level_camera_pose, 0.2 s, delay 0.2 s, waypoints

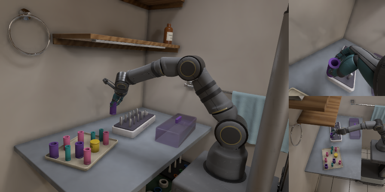R -147 288 987, -47 86 20, 38 0 92, 30, tips 12 17 104, 18 59 105, 3 59 105. Base. Camera 466, 1 23 97, 100 -6 0
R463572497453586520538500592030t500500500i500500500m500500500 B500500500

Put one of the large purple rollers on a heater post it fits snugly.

R474574505454586523544500590015t501510498i500491498m500496499
